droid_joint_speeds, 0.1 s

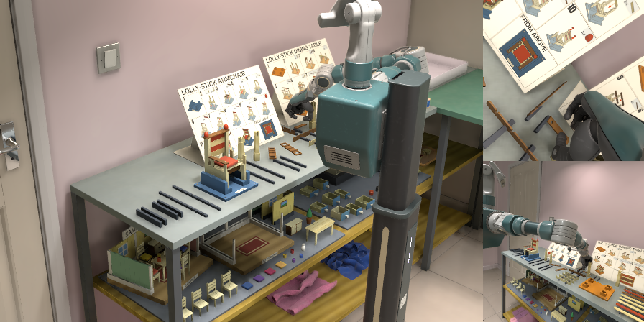R joints 53 91 -71 98 70 -38 11, 480 -509 39, -1 -19 -98, 100 5 -2, 12, tips 17 28 106, 17 67 108, 6 43 74, -10 40 66, -22 39 60. Torso joints 658. Base. Camera -649 1665 1037, 49 -76 -43, -84 -54 1

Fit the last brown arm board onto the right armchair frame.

[-0.03, -0.06, -0.02, -0.10, 0.00, 0.07, -0.04, 0.87, 0.000, 0.000, 0.000, 0.000, 0.000, 0.000, 0.000, 0.000, 0.000, 0.000, 0.000, 0.000, 0.000, 0.000, 0.000, 0.000, 0.000, 0.000, 0.00]
